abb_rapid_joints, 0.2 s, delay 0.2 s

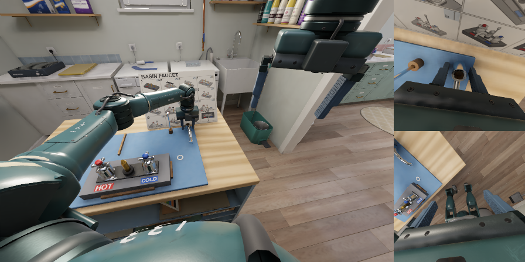R joints 128 25 -94 95 -54 99 -109, 388 -66 358, 0 0 -100, 0 -100 0, 110. L joints 80 27 -88 51 -99 80 -127, 625 260 36, 7 4 -100, 49 -87 0, 46. Torso joints 416. Base. Camera 109 28 493, 71 25 -66, 33 -94 0
T_ROB_R: MoveAbsJ [128.2,24.8,-94.4,94.9,-54.3,98.5,-108.5], vmax, fine, tool0;
T_ROB_R: g_MoveTo 110.0;
T_ROB_L: MoveAbsJ [80.4,27.1,-88.3,50.5,-98.6,80.0,-126.7], vmax, fine, tool0;
T_ROB_L: g_MoveTo 46.3;
Set_torso [416.4];
Set_base [0.0,0.0,0.0];

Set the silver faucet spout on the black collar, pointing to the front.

T_ROB_L: MoveAbsJ [80.4,27.0,-88.3,50.5,-98.6,80.0,-126.7], vmax, fine, tool0;
T_ROB_L: g_MoveTo 19.3;
Set_base [0.1,0.0,0.0];
